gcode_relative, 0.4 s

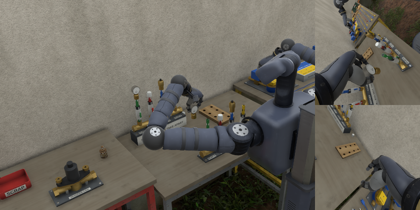R 503 -390 254, 0 1 -100, 87 49 0, 23, tips 15 21 124, 15 73 126, 6 43 74, -10 40 66, -22 39 59. L 435 169 285, 26 0 -97, -5 100 -2, 24, tips 15 -20 124, 15 -73 125, 7 -45 63, -10 -43 56, -22 -42 51. Base. Camera -756 1034 1173, 75 -42 -50, -53 -85 -8

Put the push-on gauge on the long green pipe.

T1 G91 G1 X0.0 Y0.0 Z0.0 A0.0 B0.0 C0.0 S22.5
T2 G91 G1 X-45.7 Y-39.9 Z27.3 A-0.3 B0.0 C0.7 S8.4
